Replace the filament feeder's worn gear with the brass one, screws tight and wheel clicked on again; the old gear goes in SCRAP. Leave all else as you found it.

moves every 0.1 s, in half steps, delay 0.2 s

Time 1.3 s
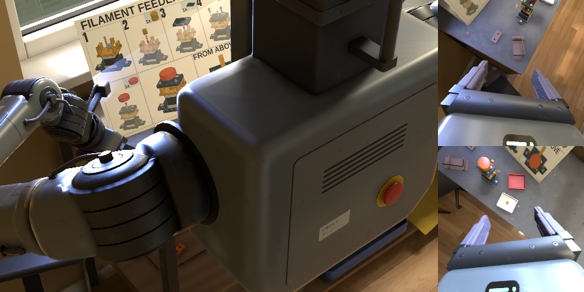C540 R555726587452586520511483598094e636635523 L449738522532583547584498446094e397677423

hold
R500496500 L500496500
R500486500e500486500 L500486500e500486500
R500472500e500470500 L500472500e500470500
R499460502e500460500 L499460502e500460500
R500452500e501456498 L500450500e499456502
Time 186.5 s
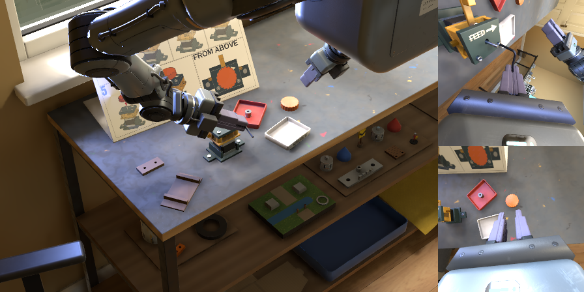C540 R550756609464585539575500567022e652672585 L510757569584548524545413518003e449660502

L513500506501426498500
L508500513502414501500
L503498518502410501500
L497498520501408498500
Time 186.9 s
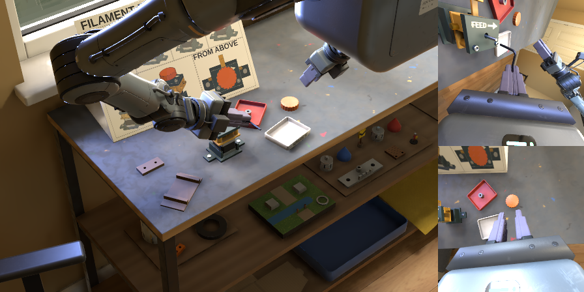C540 R550757609464585539575501567022e652672585 L512755571570548552536412533003e445664485

L491500522501408498500e574570455
L487500521500408500500e595576479
L482500522502408501500e620580500
L479502518500408500500
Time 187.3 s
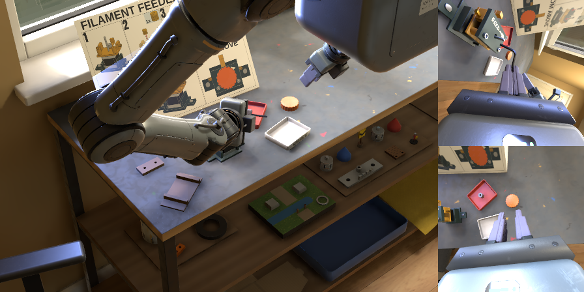C540 R550757609464585539575500567022e652672585 L511755575522548585507412548003e456677469

L473502516499412502500
L473502512499420502500
L482504504498442499500
L491508501498466499500
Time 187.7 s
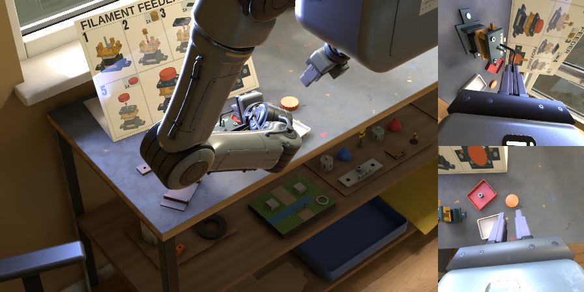C540 R550756609464585539575500567022e652672585 L506755580465548580476412542003e484692473

L494508500499484502500
L499504502500494500500
L502502501500498500500
hold
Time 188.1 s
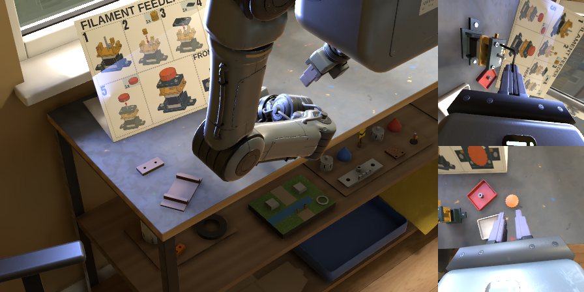C540 R550756609464585540575500567022e652672585 L503756581442548566465412533003e501695480

L502500501
hold
hold
L499502502498508493500
L502504501498514487500
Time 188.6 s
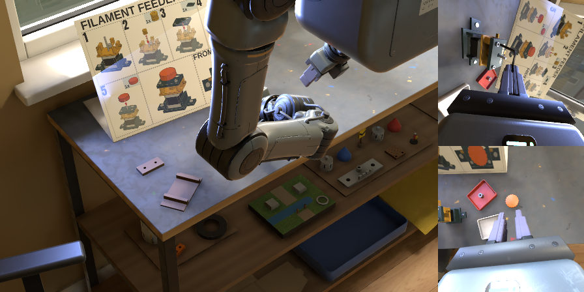C540 R550756609464585540575500567022e652672585 L503756581442548566465412533003e502695481

L499504497499510489500
L501504498
L502504501
L500506500
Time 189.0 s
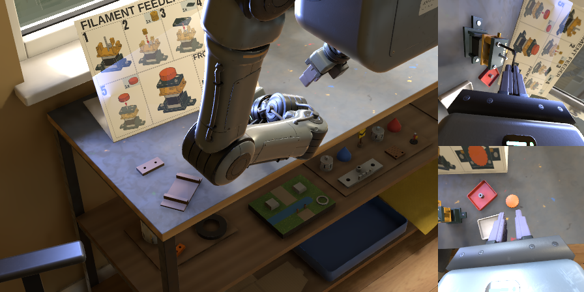C540 R549756609464585539575501567022e652672585 L503757581449552569461415536003e496695477

hold
hold
L501500498
L501498498
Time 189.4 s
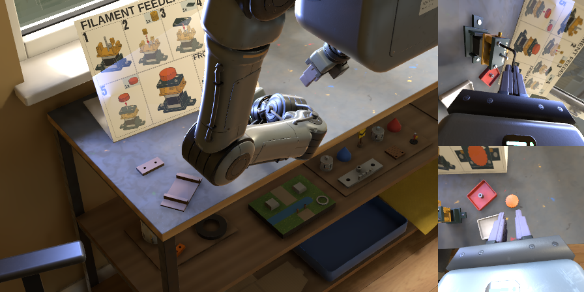C540 R550756609464585540575500567022e652672585 L503757581449552569462415536003e496695477

L498498499500500500500
hold
hold
L500502500
